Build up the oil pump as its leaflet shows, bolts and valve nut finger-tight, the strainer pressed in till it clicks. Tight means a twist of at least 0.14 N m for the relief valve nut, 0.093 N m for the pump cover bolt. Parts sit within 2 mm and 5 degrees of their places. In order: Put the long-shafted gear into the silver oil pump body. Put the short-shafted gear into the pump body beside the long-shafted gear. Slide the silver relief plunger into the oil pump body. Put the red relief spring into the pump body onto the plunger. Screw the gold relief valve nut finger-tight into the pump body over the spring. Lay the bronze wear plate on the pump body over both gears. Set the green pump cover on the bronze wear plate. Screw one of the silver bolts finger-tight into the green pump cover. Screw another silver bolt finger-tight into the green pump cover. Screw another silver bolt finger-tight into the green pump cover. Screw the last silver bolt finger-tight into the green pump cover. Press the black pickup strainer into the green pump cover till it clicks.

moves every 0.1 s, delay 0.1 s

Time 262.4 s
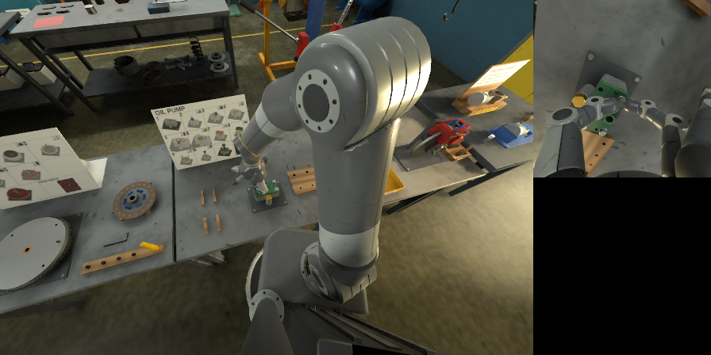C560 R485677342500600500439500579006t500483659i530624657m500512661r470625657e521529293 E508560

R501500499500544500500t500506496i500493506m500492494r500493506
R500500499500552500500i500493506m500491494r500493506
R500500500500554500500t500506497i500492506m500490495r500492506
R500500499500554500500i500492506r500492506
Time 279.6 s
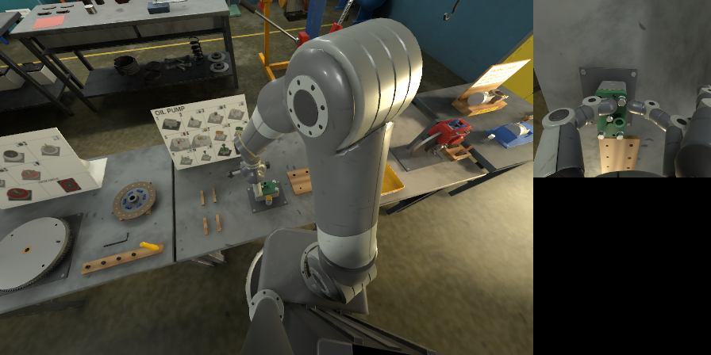C560 R485677342500600500472500596015t500480658i530622659m500518660r470624658e518529292 E508560

R500500500i500502498
R501500500500497500500t500505500m500496500
R500500500500477500500m500495500
R500500500500460500500t500505500i500501500m500495500
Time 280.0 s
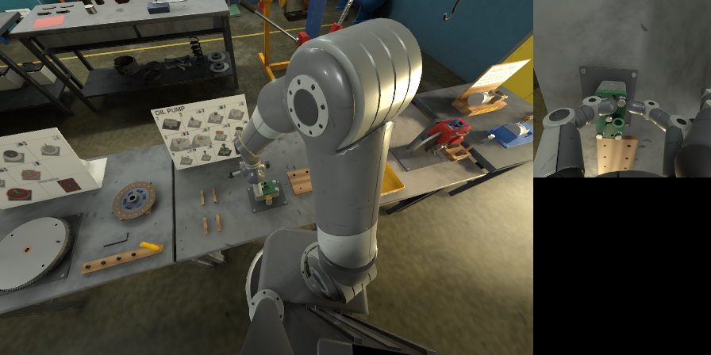C560 R485677342500600500458500591010t500482658i530624657m500515660r470624657e519529293 E508560

R501500500500472500500t500504500m500495500
R500500500500491500500t500499499m500495500
Rt500500499m500498499
R500500500500505500500t500502498i500497502m500495497r500498501
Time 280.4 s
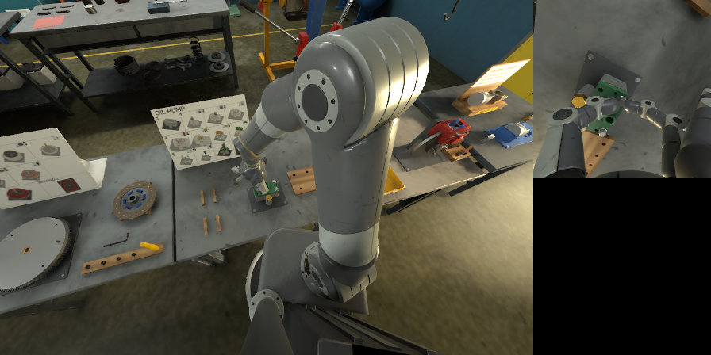C560 R485677342500600500436500577006t500483658i530625657m500512661r470624657e520529294 E508560

R501500500500524500500t500506497i500493506m500493495r500494505
R501500500500544500500t500506496i500493506m500491494r500492507
R500500500500553500500t500507496i500492506m500490494r500492506
R500500499500554500500i500492506r500492506
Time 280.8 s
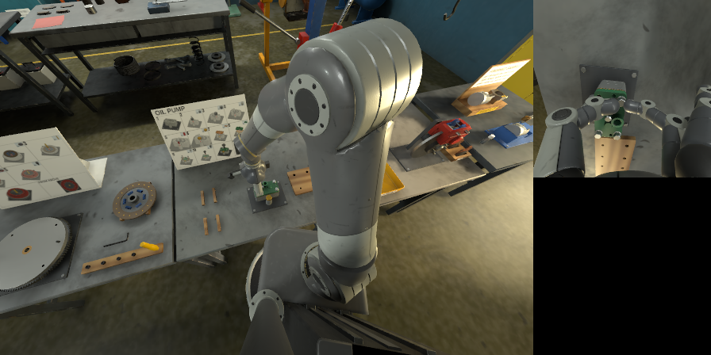C560 R485677342500600500488500599006t500484658i530618663m500512660r470617663e517529292 E508560

R500500499500553500500t500507497i500492506r500492506
R500500499500553500500i500492505r500492505
R500500499500554500500i500492505m500489494r500492505e487501490
R500500499500553500500i500492505r500494504
